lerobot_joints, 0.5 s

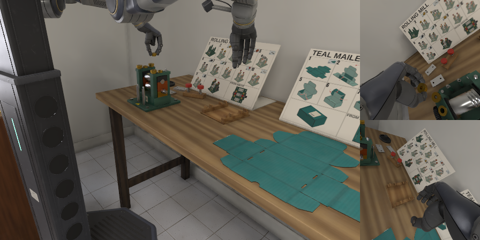R joints 106 100 -90 115 109 -50 -16, 375 -373 247, 0 0 -100, 94 35 0, 44, tips 15 17 124, 22 76 126, 4 76 126, -13 76 121, -27 78 109. L joints 40 98 -97 109 62 -62 65, 497 94 216, 0 0 -100, -97 23 0, 18, tips 15 -30 124, 24 -62 125, 6 -63 125, -10 -43 56, -22 -42 51. Torso joints 586. Base. Camera -405 -717 411, 74 54 -41, 59 -81 0
{"right_j1.pos": 106.2, "right_j2.pos": 99.9, "right_j3.pos": -89.6, "right_j4.pos": 114.7, "right_j5.pos": 108.6, "right_j6.pos": -50.1, "right_j7.pos": -16.0, "right_grip.pos": 45, "right_thumb_x.pos": 15.0, "right_thumb_y.pos": 17.5, "right_thumb_z.pos": 124.2, "right_index_x.pos": 21.5, "right_index_y.pos": 76.0, "right_index_z.pos": 125.7, "right_middle_x.pos": 4.1, "right_middle_y.pos": 76.1, "right_middle_z.pos": 125.7, "right_ring_x.pos": -12.7, "right_ring_y.pos": 76.3, "right_ring_z.pos": 121.2, "right_little_x.pos": -27.4, "right_little_y.pos": 78.3, "right_little_z.pos": 109.0, "left_j1.pos": 40.2, "left_j2.pos": 98.3, "left_j3.pos": -96.6, "left_j4.pos": 108.6, "left_j5.pos": 62.3, "left_j6.pos": -62.0, "left_j7.pos": 65.0, "left_grip.pos": 18, "left_thumb_x.pos": 14.5, "left_thumb_y.pos": -29.9, "left_thumb_z.pos": 124.1, "left_index_x.pos": 23.6, "left_index_y.pos": -62.4, "left_index_z.pos": 125.1, "left_middle_x.pos": 5.7, "left_middle_y.pos": -62.6, "left_middle_z.pos": 125.1, "left_ring_x.pos": -10.5, "left_ring_y.pos": -42.6, "left_ring_z.pos": 55.8, "left_little_x.pos": -22.1, "left_little_y.pos": -42.0, "left_little_z.pos": 51.2, "t1.pos": 586.0, "forward.pos": 0.0, "left.pos": 0.0, "turn_left.pos": 0.0}

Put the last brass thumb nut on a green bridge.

{"right_j1.pos": 106.3, "right_j2.pos": 99.9, "right_j3.pos": -89.5, "right_j4.pos": 114.7, "right_j5.pos": 108.7, "right_j6.pos": -50.2, "right_j7.pos": -16.1, "right_grip.pos": 45, "right_thumb_x.pos": 15.2, "right_thumb_y.pos": 17.3, "right_thumb_z.pos": 124.2, "right_index_x.pos": 21.5, "right_index_y.pos": 76.7, "right_index_z.pos": 125.6, "right_middle_x.pos": 4.2, "right_middle_y.pos": 76.2, "right_middle_z.pos": 125.7, "right_ring_x.pos": -12.6, "right_ring_y.pos": 76.3, "right_ring_z.pos": 121.2, "right_little_x.pos": -27.4, "right_little_y.pos": 78.4, "right_little_z.pos": 109.0, "left_j1.pos": 9.7, "left_j2.pos": 98.9, "left_j3.pos": -97.5, "left_j4.pos": 101.4, "left_j5.pos": 63.5, "left_j6.pos": -96.9, "left_j7.pos": 115.2, "left_grip.pos": 3, "left_thumb_x.pos": 16.2, "left_thumb_y.pos": -45.8, "left_thumb_z.pos": 119.9, "left_index_x.pos": 22.5, "left_index_y.pos": -54.4, "left_index_z.pos": 122.5, "left_middle_x.pos": 5.5, "left_middle_y.pos": -55.0, "left_middle_z.pos": 121.9, "left_ring_x.pos": -10.7, "left_ring_y.pos": -42.8, "left_ring_z.pos": 55.5, "left_little_x.pos": -21.7, "left_little_y.pos": -42.0, "left_little_z.pos": 51.3, "t1.pos": 585.4, "forward.pos": 0.0, "left.pos": 0.0, "turn_left.pos": 0.0}
